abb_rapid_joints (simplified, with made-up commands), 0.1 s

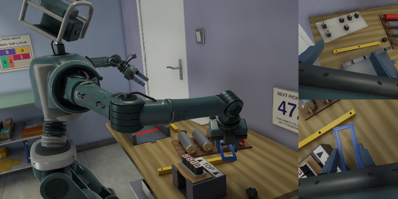R joints 70 77 -76 80 -70 71 -65, 479 -452 921, 22 39 -89, 88 -47 2, 45. L joints 35 88 -34 124 -97 41 7, 473 303 1027, 66 -39 -64, -50 -86 0, 110. Torso joints 388. Base. Camera -32 -1166 1353, 32 91 -27, 93 -36 -10
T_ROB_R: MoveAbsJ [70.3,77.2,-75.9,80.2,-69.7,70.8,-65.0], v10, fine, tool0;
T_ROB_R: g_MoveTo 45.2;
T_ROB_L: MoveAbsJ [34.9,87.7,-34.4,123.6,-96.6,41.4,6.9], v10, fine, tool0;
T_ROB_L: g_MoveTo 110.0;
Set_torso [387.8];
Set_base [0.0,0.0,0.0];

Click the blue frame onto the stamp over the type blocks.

T_ROB_R: MoveAbsJ [69.8,85.5,-74.2,88.4,-65.7,77.4,-75.2], v400, fine, tool0;
T_ROB_R: g_MoveTo 35.3;
T_ROB_L: MoveAbsJ [34.9,87.7,-34.4,123.6,-96.7,41.4,7.0], v10, fine, tool0;
Set_base [0.0,0.2,0.0];
